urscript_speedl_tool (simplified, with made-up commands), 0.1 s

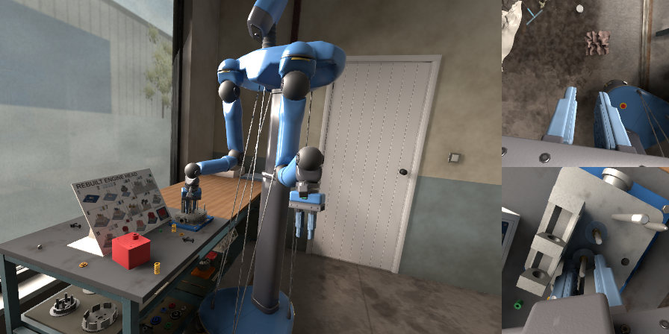R -279 452 1166, -6 98 18, 95 0 31, 24. L 186 300 658, 2 98 -18, -84 11 53, 24. Base. Camera 527, 1 17 99, 100 -8 0

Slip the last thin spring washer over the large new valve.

right: speedl(in_tool([-0.004, 0.000, 0.013, 0.00, 0.00, 0.00]), a=5)
right: rq_move(254)
left: speedl(in_tool([0.000, 0.000, 0.000, 0.00, 0.00, 0.00]), a=5)
left: rq_move(189)
set_base([0.000, 0.000, 0.00])
